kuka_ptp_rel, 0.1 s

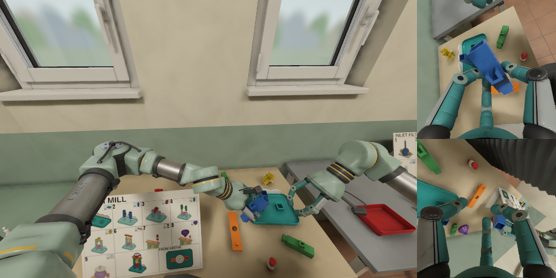R joints 72 52 -61 96 -102 114 77, 449 -210 265, -26 55 -79, -26 75 61, 39, tips 0 -47 147, 15 9 147, -15 9 147. L joints 87 27 -98 122 -141 55 -61, 459 -71 230, 30 -64 -70, -91 -42 0, 17, tips 0 37 146, 5 -3 145, -5 -3 145. Torso joints 407. Base. Head 12 30. Camera 116 17 688, 85 17 -50, 20 -98 0

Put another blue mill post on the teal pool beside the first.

R: PTP_REL {A1 -1.05, A2 -1.22, A3 -0.24, A4 -1.49, A5 0.66, A6 -0.62, A7 -1.60}
R: GRIP(38.4)
L: PTP_REL {A1 -2.13, A2 -1.54, A3 -0.46, A4 -1.63, A5 -2.43, A6 -0.12, A7 0.53}
L: GRIP(21.7)
